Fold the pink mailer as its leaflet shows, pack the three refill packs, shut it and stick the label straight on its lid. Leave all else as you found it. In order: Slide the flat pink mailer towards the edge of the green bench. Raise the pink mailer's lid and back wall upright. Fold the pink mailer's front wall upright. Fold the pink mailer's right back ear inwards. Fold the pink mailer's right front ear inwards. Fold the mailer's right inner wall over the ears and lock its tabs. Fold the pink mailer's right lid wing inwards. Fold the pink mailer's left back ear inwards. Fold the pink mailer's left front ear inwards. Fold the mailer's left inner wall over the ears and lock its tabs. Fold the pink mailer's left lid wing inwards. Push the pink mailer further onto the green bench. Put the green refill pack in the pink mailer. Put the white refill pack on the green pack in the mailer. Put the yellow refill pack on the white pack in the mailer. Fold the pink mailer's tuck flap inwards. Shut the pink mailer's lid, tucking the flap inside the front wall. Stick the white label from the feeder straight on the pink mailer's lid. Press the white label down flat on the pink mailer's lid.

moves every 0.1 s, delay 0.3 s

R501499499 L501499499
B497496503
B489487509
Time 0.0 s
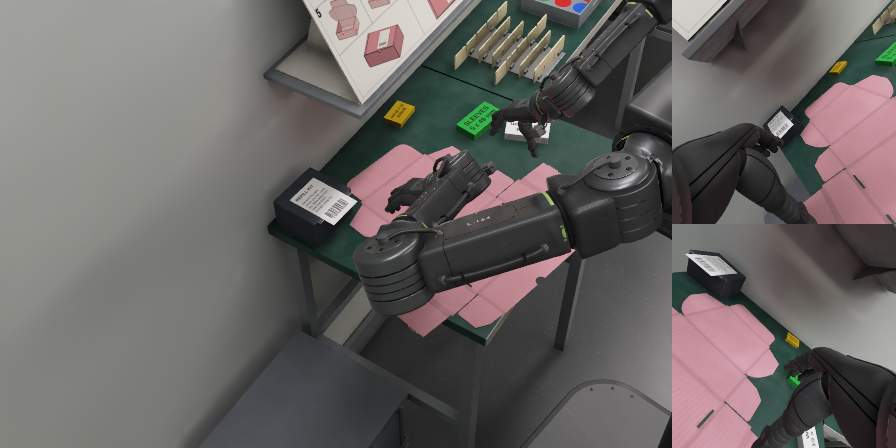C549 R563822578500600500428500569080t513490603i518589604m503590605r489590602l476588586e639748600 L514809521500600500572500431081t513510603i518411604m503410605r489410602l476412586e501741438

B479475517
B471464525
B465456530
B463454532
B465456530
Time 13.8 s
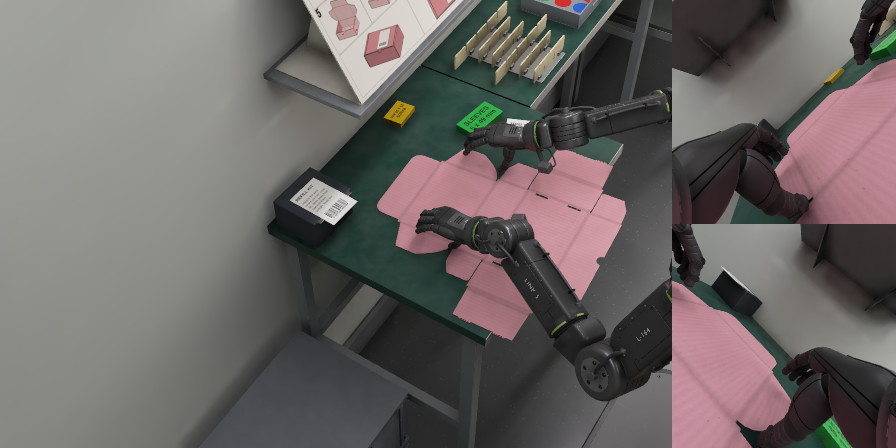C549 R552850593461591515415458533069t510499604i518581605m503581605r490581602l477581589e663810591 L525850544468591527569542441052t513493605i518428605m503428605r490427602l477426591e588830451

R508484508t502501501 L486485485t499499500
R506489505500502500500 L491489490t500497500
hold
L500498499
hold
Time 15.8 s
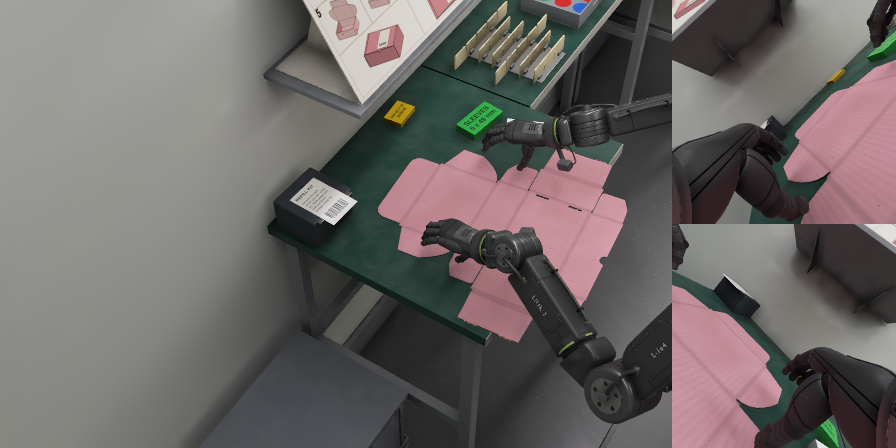C549 R561845590462591516416458534071t512497605i518581605m503581605r490581602l477581589e673809589 L527846533469591528567542439053t513494604i518428605m503428605r490427602l477426591e591827439

hold
hold
hold
hold
hold
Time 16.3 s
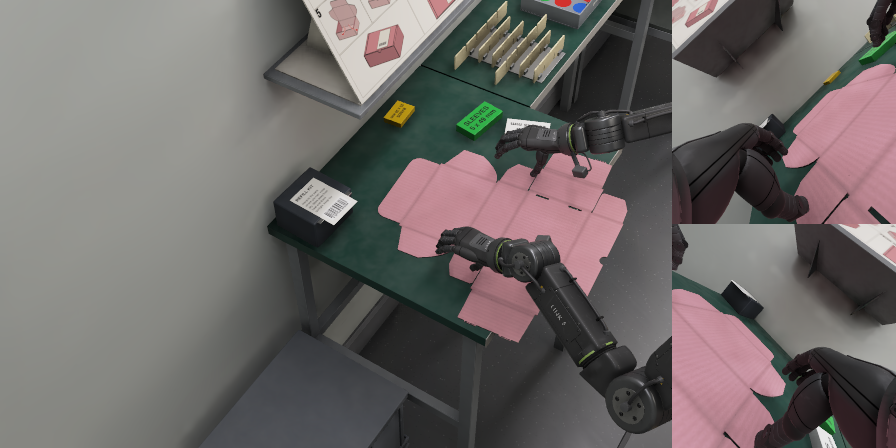C549 R567846585461591516416458534071t512497605i518581605m503581605r490581602l477581589e679809584 L533847528469591527568542439053t513494604i518428605m503428605r490427602l477426591e598827435

hold
hold
hold
hold
R502497498500500501500t500502500i500497500m500497500r500497500l500498501 L493489493508495488500
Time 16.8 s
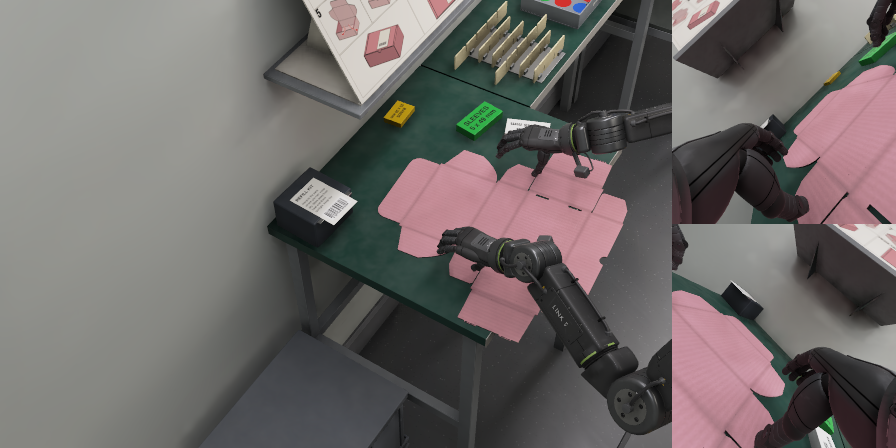C549 R568845585461591516416458534071t512497605i518581605m503581605r490581602l477581589e679809584 L534846527468591528568542440053t513494604i518428605m503428605r490427602l477426591e598827435

R502497496t500505500i500494500m500495500r500495500l500496502 L485479487516490476500
R503496494501500502500m500495500r500495500l500496502 L478473482522487467500
R503496490501500502500t500504500i500494500m500495500r500495500l500496502 L478474482523486464500
R505496487501500502500t500504500i500494500m500495500r500495500l500495501 L479477484523486464500
R506497484500500502500t500504500i500494500m500495500r500495500l500495501 L480480487524486464500
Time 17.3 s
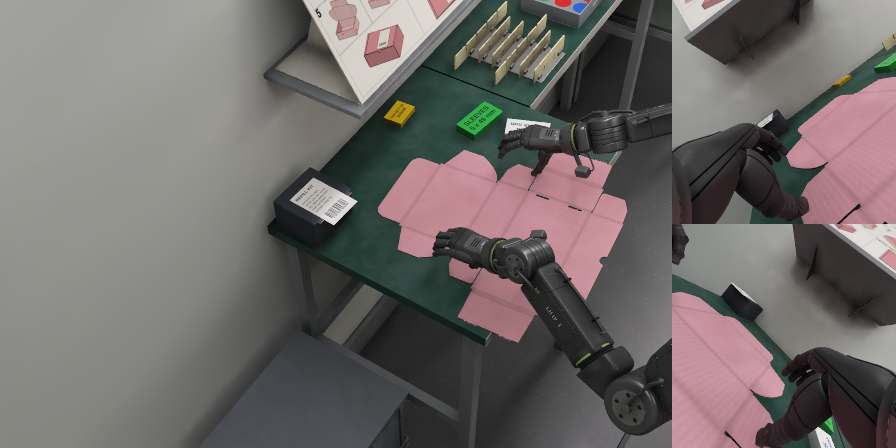C549 R568844584461590516416457534064t512501605i518577605m503577605r490577602l477579590e679809584 L531842525481591536578536449053t513494604i518428605m503428605r490427602l477426591e597826434

R508498482501500502500t500504500i500494500m500495500r500495500l500495500 L482484489524486464500
R509498479501500502500t500504500i500495500m500495500r500495500l500496500 L482487491524485464500
R510499476501501502500t500504500i500495500m500495500r500495500l500496500 L484490492523485464500
R511498474t500504500i500495500m500495500r500495500l500496500 L486493494523486463500
R512499472500500502500t500504500i500495500m500495500r500495500l500496500 L487496496523486464500
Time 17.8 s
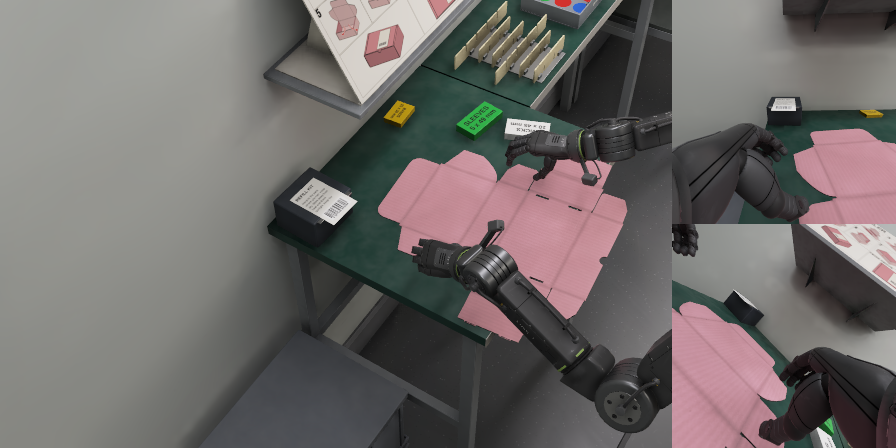C549 R570843579458589518417454533050t512506605i518568605m504570605r490570602l477570592e681811583 L523833520517574566597501474053t513494604i518428605m503428605r490427602l477426591e592824435

R513499471500500502500t500504500i500495500m500495500r500495500l500496500 L488498499523486464500
R513500469501500503500t500505500i500495500m500495500r500495500l500496500e506510489 L490500501523485464500
R514500467t500505500i500495500m500495500r500495500l500496500 L492500502522485464500
R516501465500500500500t500505500i500495500m500495500r500495500l500496500 L493502504518487465500
R517502462498500497500t500505500i500495500m500495500r500495500l500496500 L494503506512489467500
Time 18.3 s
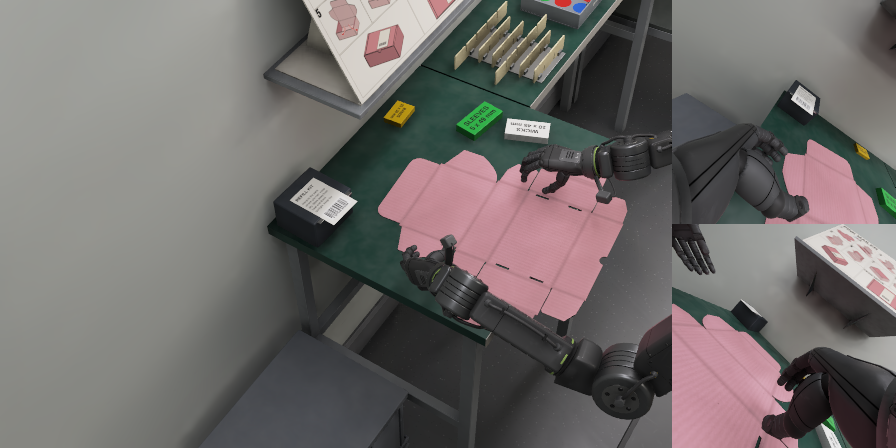C549 R575843567456588518419452534036t512512605i518560605m504562605r490562602l477564592e684816578 L517830519530533590589456487053t513494604i518428605m503428605r490427602l477426591e591824441

R522506454497500494500t500505500i500495500m500495500r500495500l500495500 L494506509505492470500e486491508
R526511446496500491500t500505500i500495500m500495500r500495500l500495500 L495510512498495471500e480486505
R532516438496500490500t500505500i500495500m500495500r500495500l500495500 L495515514495497472500e476482506
R533517436496500490500t500505500i500495500m500495500r500495500l500495500 L496517515494498473500e475480507
R525513453497500492500t500505500i500495500m500495500r500495500l500494500e505516471 L497513511495498481500e482485506
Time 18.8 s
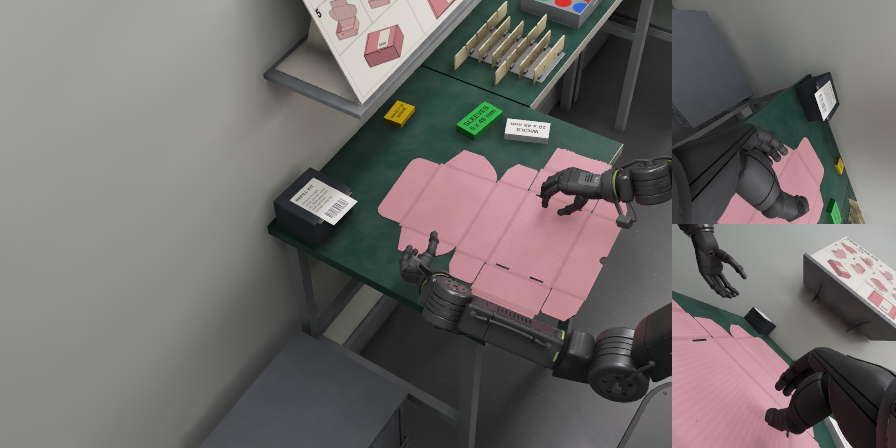C549 R582844551458589517418455534021t513520605i517552605m504554605r490554602l477557592e686821572 L514830522521500598559420487053t513494604i518428605m503428605r490427602l477426591e590823448

Rt500506500i500495500m500495500r500495500l500494500 Le489491502
R505502493t500506500i500495500m500495500r500495500l500494500
Rt500506500i500496500m500495500r500495500l500494500
Rt500506500m500496500
Rt500506500
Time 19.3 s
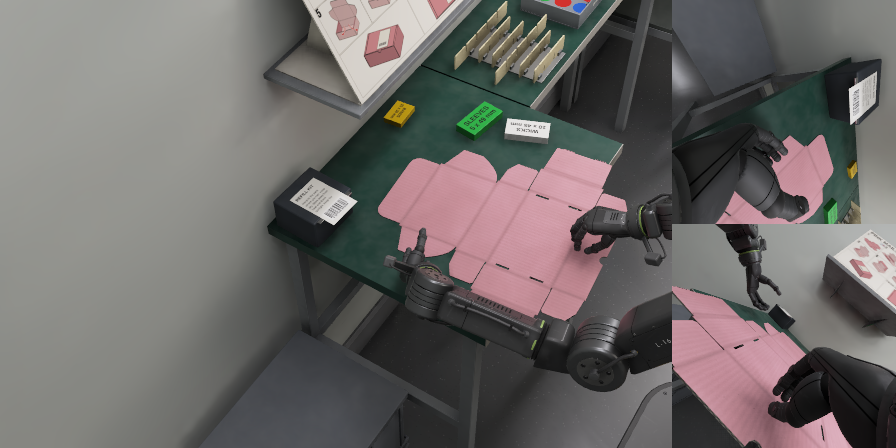C549 R592850531468594513413466536006t513527605i518545606m504546606r490546602l477549592e688828561 L512836527518500598533406494053t513494604i518428605m503428605r490427602l477426591e582816450

Rt500503499i500498499
R501503501500498501500t502516494i499491497m500496498 L501503499500499500500t500493500i500506500m500506500r500505500l500507500
R502510502500497500500t503527486i498485493m500493496 L501509497500497500500t500488500i500512500m500511500r500511500l500512500
R502516503500496500500t503523489i499487494 L501512497500496500500t500487500i500512500m500512500r500512500l500513500
R502518503t502512495i499491496m501497498 L501511498t500489500i500511500m500511500r500512500l500506500
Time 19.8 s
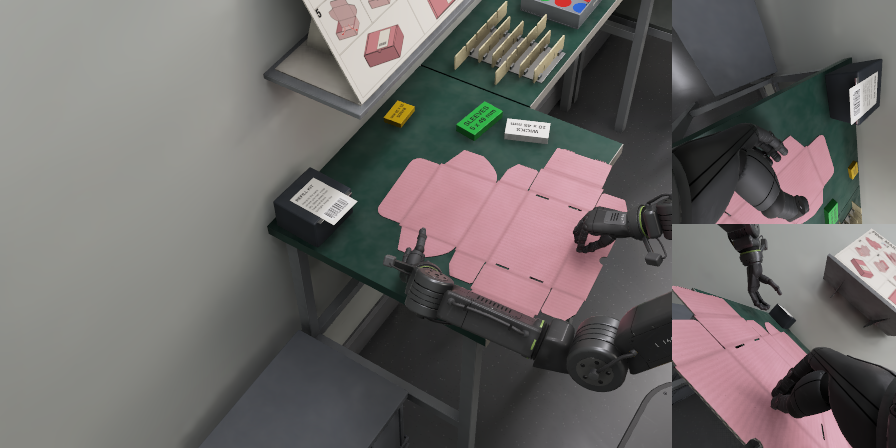C549 R592850531469594513413466536000t513534605i518542605m504542606r490542602l477544592e688828561 L512836527518501598533406494053t513494604i518428605m503428605r490428602l477426591e582816450

R501516502t501500500i500497499m501500500 L500508501t500497500i500502500m500501500r500506500l500504500
R500512501t502506497i501493497m501498499 L499507502t501483496i500509498m500504499r500504500l500503500
R500508501t504522488i498484493m501493497 L499506504t500499500i500502500m500502500
R500504500t507535475i496477487m501489493 L500505504t500494498i500504499m500503499
Rt507535474i496476486 L502503507t502482493i499511497m500507498
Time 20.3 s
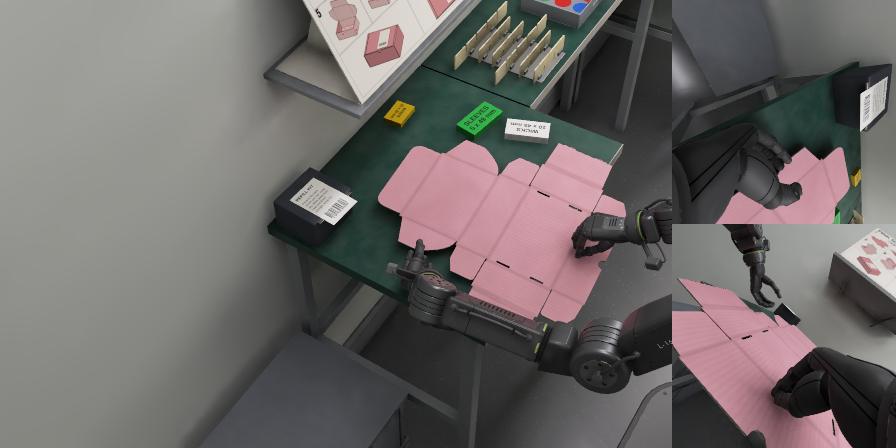C549 R593856532468594512412466533000t512538603i519543606m503541605r490542602l477544592e690827562 L512840526515500599534406495025t513479604i518442605m503441605r490443602l477440592e583818450

Rt508533475 L505502511t500499500i500501500m500501500
Rt508531476 L510500520t501491498i500505499m500503500
Ri497480488 L516499530t499513504i501493502m500497501
L520498536t499511503m500498501e505501512
Rt505524483i498484491m501491495 L520498535t499512503e502500509
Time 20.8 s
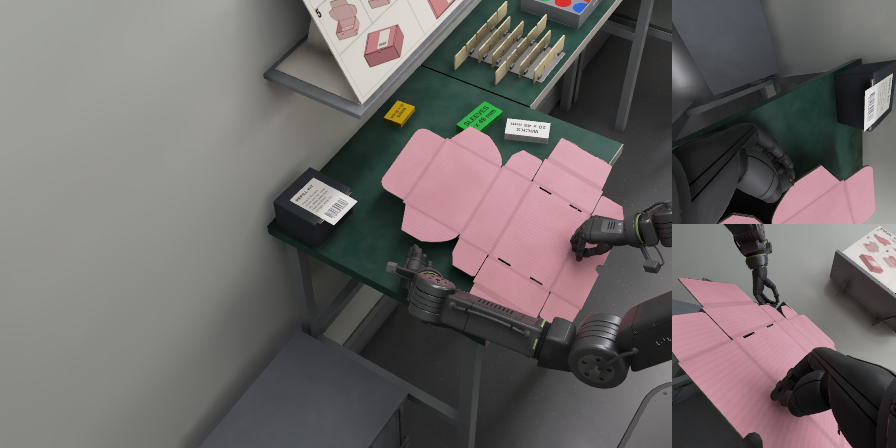C549 R592858532468594512412466533000t511543601i518539604m503541604r490542602l477544592e691828561 L512842529515500599534406495004t514465601i517451604m503447604r490444602l477442592e583817452

Rt504517489i499488495m501493497 L516498526e499498503
Rt502510494i500493497m500496499 L509498514e497498499
Rt501502498i502497499m499498500 L504496505e496497497
Rt500496500i502502501m499500501 L501495501
R501497500t499496500i500504501 L501494500
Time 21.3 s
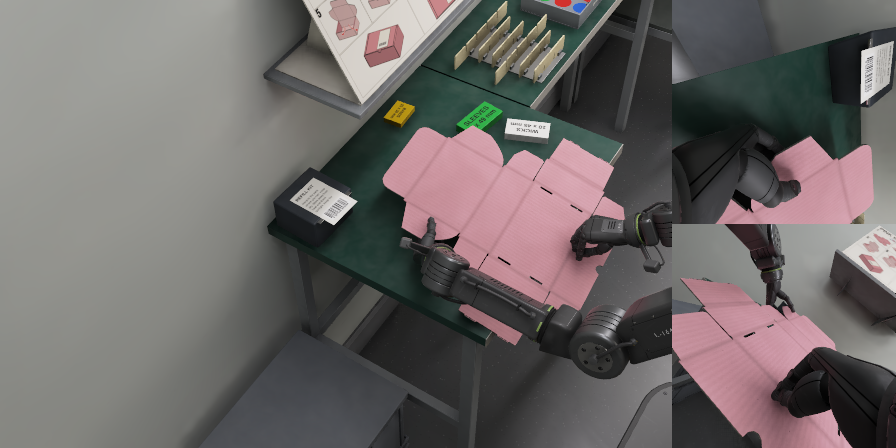C549 R592858532468594512412466533000t511542601i517539605m504541604r490542602l477544592e691828561 L518842542514501599534406496019t513477604i518446605m503445605r490444602l477442592e584818456

R502494500 L501495500
R501488500500500501500t499498500 L501495499
R500482499501500502500t499498500i501502501 L501496499
R492477501502500506500
R477476505504500511500e485498502
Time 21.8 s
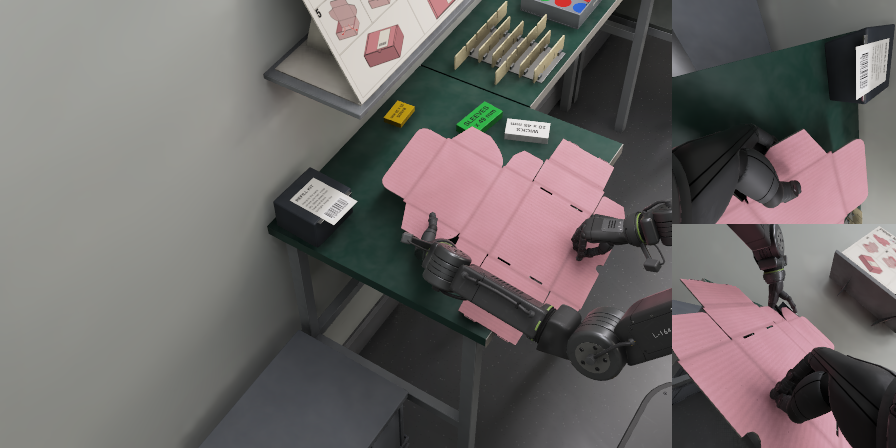C549 R592857532468594512412466533000t511539601i519539605m503540605r490542602l477544592e691827561 L519840543514501599534406496020t513477604i518445605m503445605r490444602l477442592e584817455

R461481510506500515500e478498500 L501498500i499500500
R451490513506500517500t498498500e472499497
R452498513506500516500
R461503511505500515500 Lt500499500
R474508508505500513500
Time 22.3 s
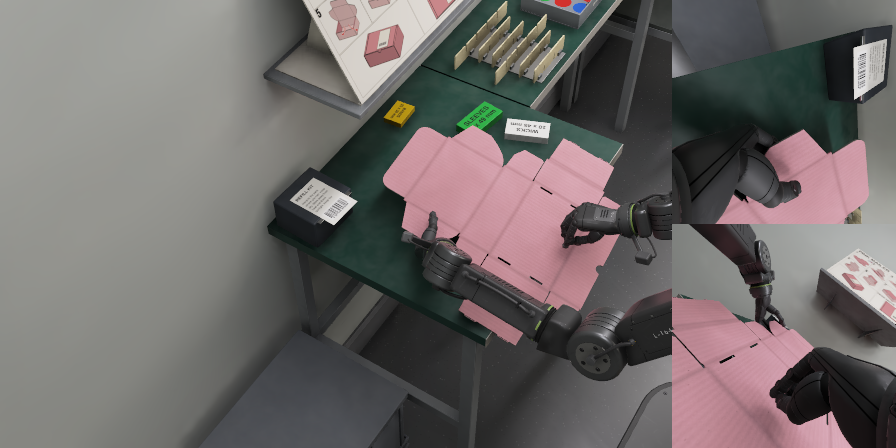C549 R583848534456588516417453531000t511538600i520541605m503540605r490542602l477544592e687827562 L519840543514501599534406496020t513477604i517445605m503445605r490444602l477442592e583817455

R486515505503499509500 Li501500500
R495519502502499506500m500501500
R499518501
R501514500t498499501
Ri500498500m501499501r500496500l500496500
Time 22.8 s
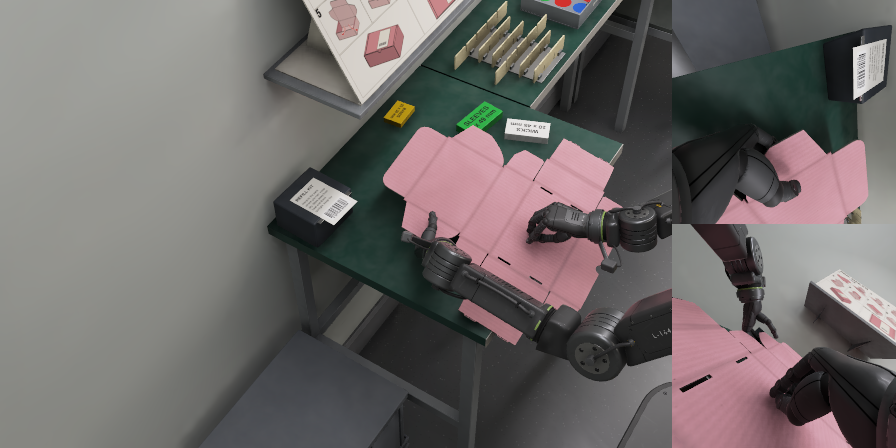C549 R569850538442578522427438527000t511538600i520541605m503540605r490542602l477544592e680828558 L519839543514501599534406496019t513476604i517445605m503445605r490444602l477442592e583817455

Ri500498499 L500499500
Rt500502500i499496499m501496500 Lr500502499
Ll501502500
Rt500503500i498497499
Rt501503500m500497499 Ll501503500
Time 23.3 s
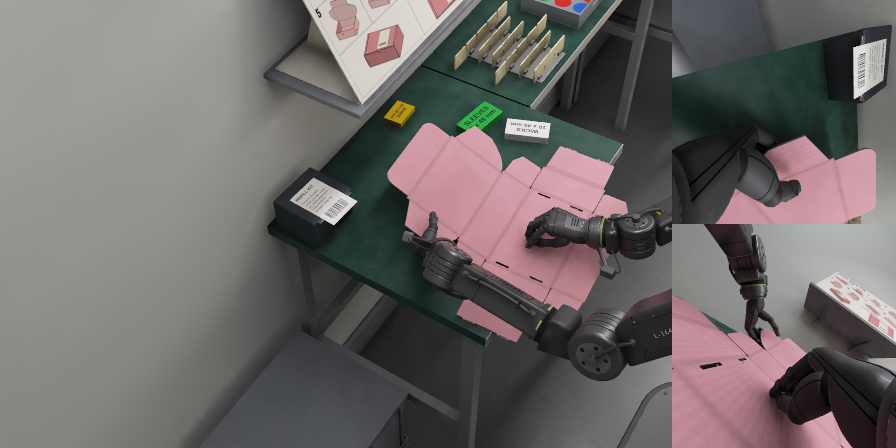C549 R569854539439576523429435526000t511538601i521540605m503542605r490539603l476541592e680829557 L519840543515501599534406496020t513476604i518444605m503444605r489443603l476441592e583817455

Ri498497499 Li500501500m500502499l501502500
L508495499501502506500t500496500i500505500m500506500r500501500l501500500
L517489498503505514500m500505500
Rt502502500i498496498 L525485496504508521500t500496500i500505500m500499500r501500500
R500504500 L527483494505509524500t500496500i500505500m500498499r501500500l499500500
L526483492505511526500t500496500i499500500r500500499l499500500
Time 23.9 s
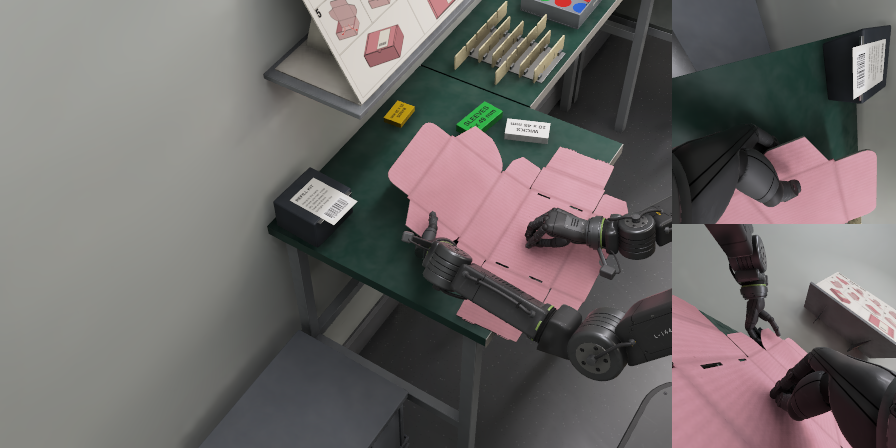C549 R569854539439576522429435526000t511539602i519540605m502542606r490538602l477540592e680829557 L520839543515500599535406495018t513476604i518446605m503445605r489443602l477441592e584817455

L523483491505512528500t500496500r499500500l499500500
L520483489505514530500t500496500
L519484488505514531500t500496500i500501499
Ri499495498 L520485487505514531500t499496500
L521487486505513531500
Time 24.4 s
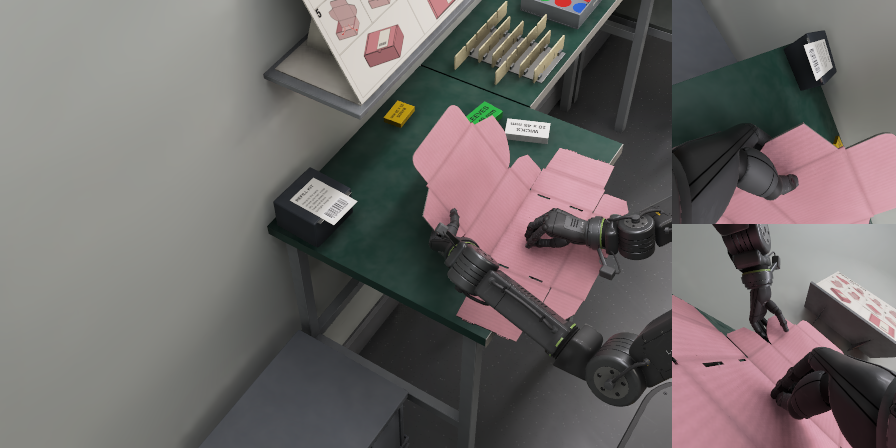C549 R569854539439576522429435526000t511540602i518540605m502542606r490538602l477540592e680829556 L530833541528502596564425483011t513469604i518448606m503444605r490442602l477440592e590823446

L523490485505512531500t500497499i500505499m500501500r501501500
L525492484505511531500t501493496i500508498m500503499r501502499
L527494483505511531500t502488494i500510497m500504498r500503499l500501500
L528495483505510532500t501491495
L528499483506508531500t501493497i499508497m500502499r500501500
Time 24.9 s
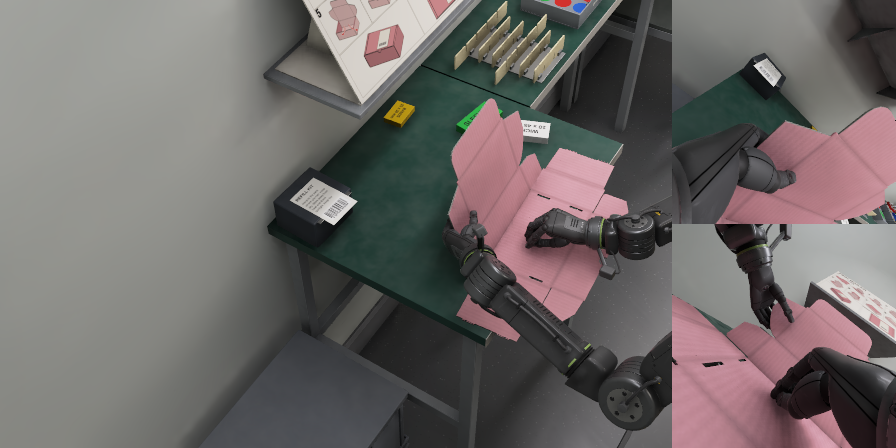C549 R569854539439576522429435526000t511540602i519540605m502542606r490538602l477540592e680829557 L539827535542513590586462465006t512464604i518447606m503444605r489442602l477440592e594825436

L528502482506506530500l500501500
L529506482507505529500m500502500
L529509482507503529500r500501500
L529514482507502527500l500501500
L529518483507499526500
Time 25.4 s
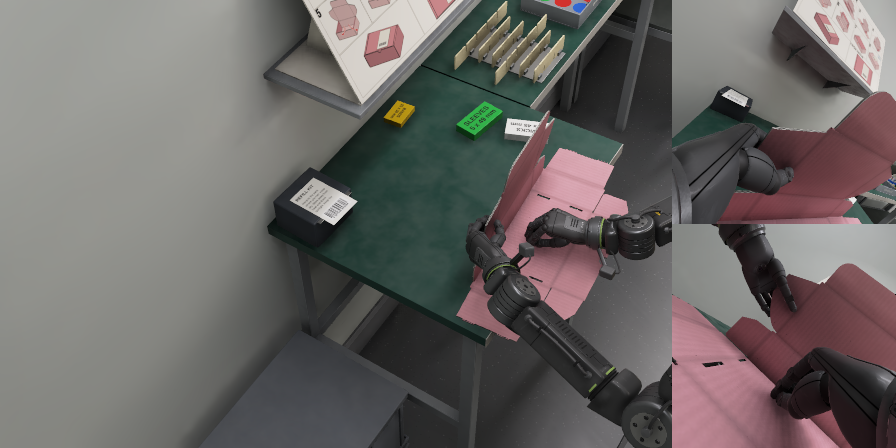C549 R569854539439576522429435526000t511540602i519540605m502542606r490538602l477540592e680829556 L550826528545527585588506452000t513460602i518449605m503446604r490444602l477441592e602828426

L524518486506498521500
L517515490505498517500i500507498r500502500l500501500
L509509495503499511500
L505505497
L502503499
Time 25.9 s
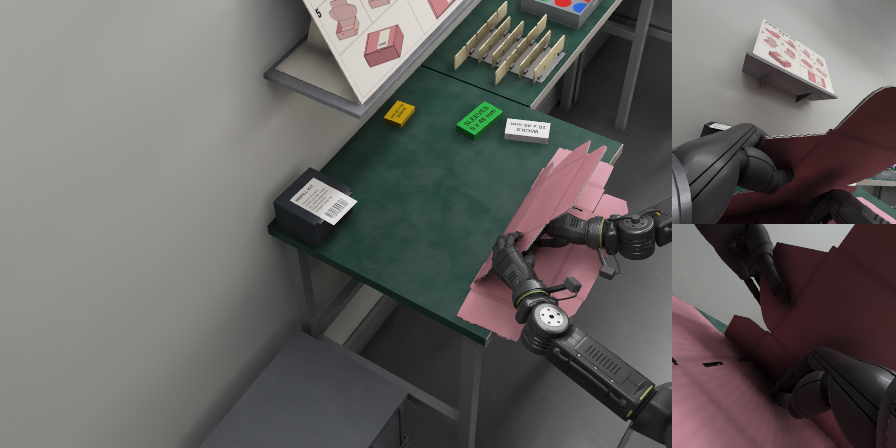C549 R569854539439576522429435526000t511540602i519540605m502542606r490538602l477540592e680829556 L562832520533534588577544454000t513461602i517450605m503446605r490444602l477442592e619832422

hold
hold
R501498501500501499500
R503493502500502500500 Lr500503499l500501500
R514491505500502501500m501496498
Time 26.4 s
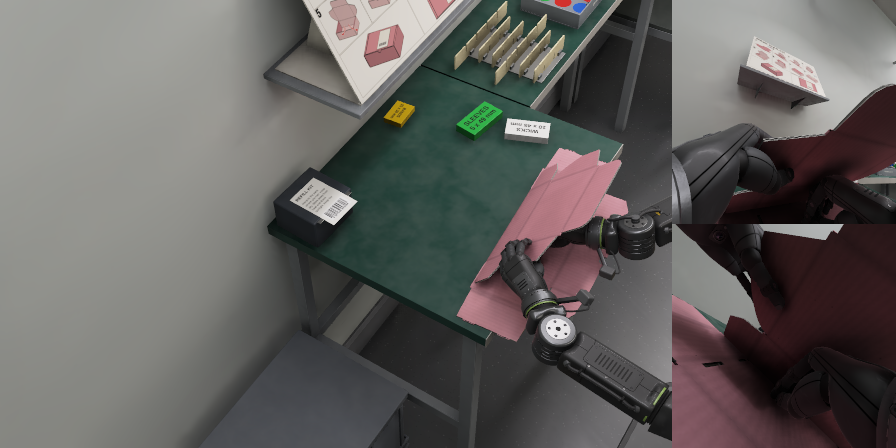C549 R569854539439576522429435526000t511540602i519540605m502542606r490538602l477540592e680829556 L564834519529535589572553456000t513461602i518450605m503446605r489444603l477443592e624833423

R526490507501501503500t503503499i499497499m501497498r500504500l500504500e523497512
R533492515501500502500t503505499i499496499e531494520
R534494522500499500500t503506498i498495498e532490526
R533495530499498498500e533486529
R533495535499498497500t503505498e534481532
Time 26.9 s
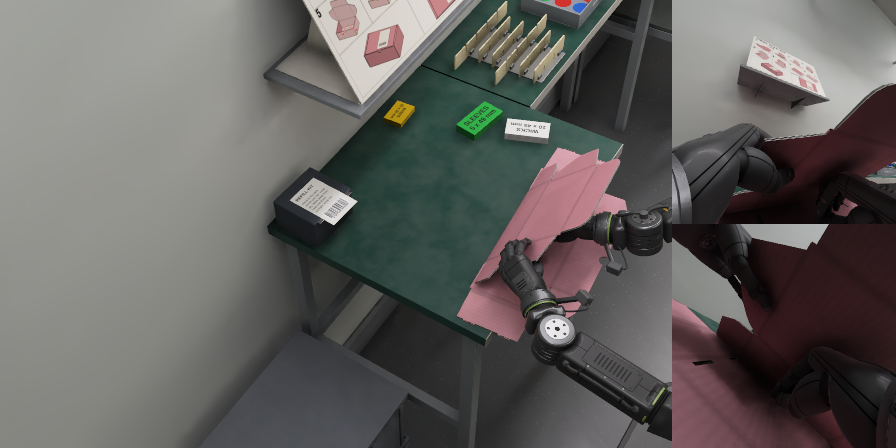C549 R574851540438575524430434527000t511540602i519541605m503542606r490540602l477541592e683829558 L564834519529535589572553456000t513461602i518450605m503446605r489445602l477443592e624833423

R534495540499497497500t504509496i499494497m501495497e536476534
R535495544499498497500t504506498i500496498m501496497e537471535
R536496549499498497500t502498501i501500501m500498499e538466535
R537496553499498497500t502498500m500498499
R537496559499497497500i501501500
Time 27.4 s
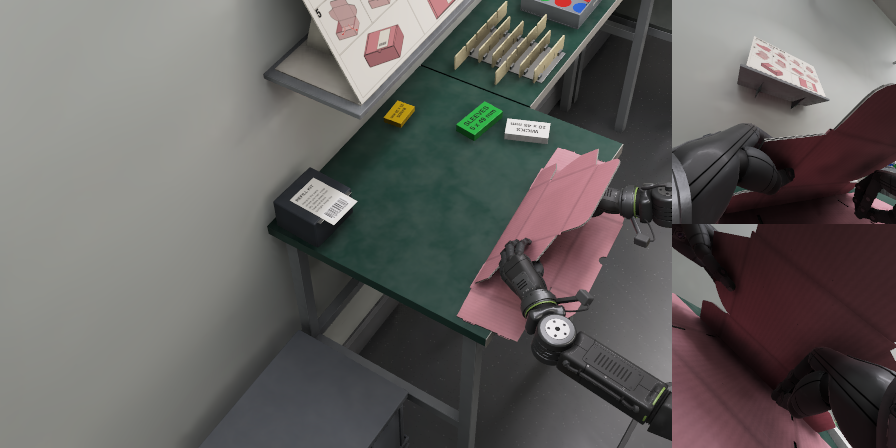C549 R588849554440577521427436526000t510540602i517539604m503543606r490542602l476543592e698822570 L564834519529535589572553456000t513461602i518450605m503447605r489445602l477443592e624833423

R535497561499497497500
R525498545
Rm500499499
R504499506500500499500
Rt501498500
